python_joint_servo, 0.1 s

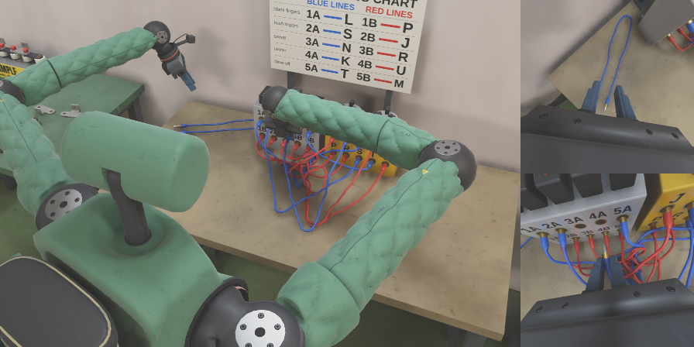R joints 96 10 -97 97 67 -73 75, 786 227 138, 47 15 -87, 30 -95 0, 12. L joints 104 78 -101 92 104 -70 -29, 784 636 179, 32 -27 -91, -64 -76 0, 27. Torso joints 627. Base. Camera -256 -527 1076, 58 49 -65, 62 -78 -3
right.servo_j([1.682, 0.181, -1.696, 1.693, 1.164, -1.277, 1.300])
right.gripper.move(0.012)
left.servo_j([1.814, 1.368, -1.764, 1.605, 1.819, -1.219, -0.500])
left.gripper.move(0.027)
torso.move(0.627)
base.move(0.000, 0.000, 0.000)

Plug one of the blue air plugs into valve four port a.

right.servo_j([1.668, 0.150, -1.709, 1.620, 1.146, -1.269, 1.310])
right.gripper.move(0.000)
left.servo_j([1.814, 1.368, -1.764, 1.607, 1.818, -1.219, -0.498])
base.move(0.000, 0.000, 0.001)
